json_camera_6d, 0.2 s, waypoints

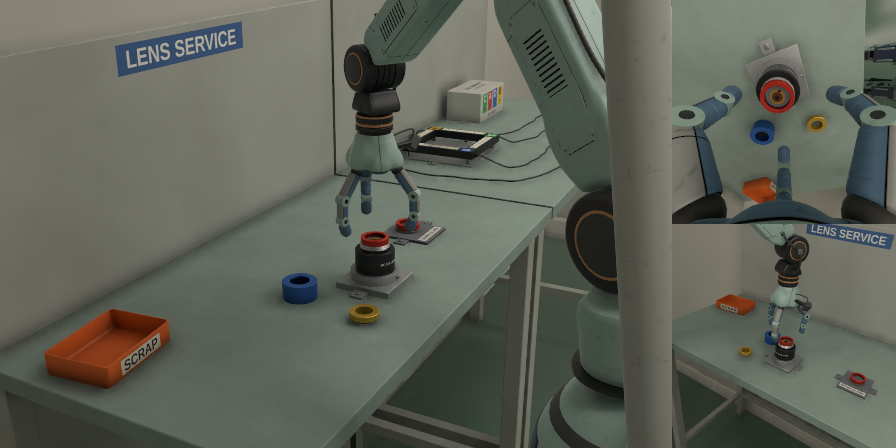R 63 -8 1344, 2 93 36, 18 35 -92, 104, tips 0 -60 146, 52 30 146, -52 30 147. Base. Camera 590, -2 -94 -35
{"arm": {"position": [0.063, -0.008, 1.344], "rotation": [0.984, -0.078, 0.161, 0.178, 0.348, -0.920], "gripper": 0.104, "thumb": [0.000, -0.060, 0.146], "index": [0.052, 0.030, 0.146], "middle": [-0.052, 0.030, 0.147]}, "base": [0.000, 0.000, 0.000]}

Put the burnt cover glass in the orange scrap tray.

{"arm": {"position": [0.065, -0.007, 1.358], "rotation": [0.987, -0.073, 0.142, 0.159, 0.356, -0.921], "gripper": 0.104, "thumb": [0.000, -0.060, 0.146], "index": [0.052, 0.030, 0.146], "middle": [-0.052, 0.030, 0.146]}, "base": [0.000, 0.000, 0.000]}
